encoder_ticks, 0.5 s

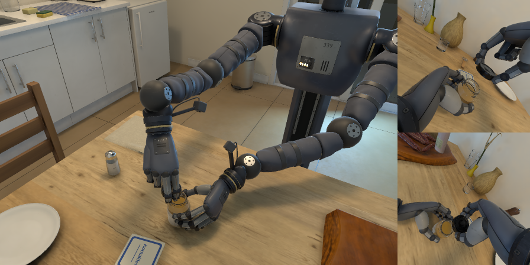R joints 73 11 -26 36 50 -74 -35, 760 -175 136, 0 0 -100, 76 65 0, 42, tips 15 18 124, 23 76 125, 6 74 125, -10 43 56, -22 42 51. L joints 53 -9 -63 41 -27 -25 152, 742 -165 52, 47 -81 -34, -87 -50 0, 54, tips 15 -10 124, 21 -77 126, 4 -80 125, -13 -78 121, -28 -76 109. Torso joints 599. Camera 1125 110 625, -71 -41 -58, -51 86 1
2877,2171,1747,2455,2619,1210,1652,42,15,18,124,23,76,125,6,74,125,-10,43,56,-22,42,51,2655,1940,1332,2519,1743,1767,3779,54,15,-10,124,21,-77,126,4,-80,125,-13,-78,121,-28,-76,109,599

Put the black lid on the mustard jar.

2787,2197,1755,2578,2620,1207,1688,27,20,63,106,21,51,119,6,51,117,-10,43,56,-21,42,51,2655,1940,1332,2518,1743,1768,3779,39,16,-25,123,21,-68,124,4,-77,125,-12,-75,121,-28,-76,109,599
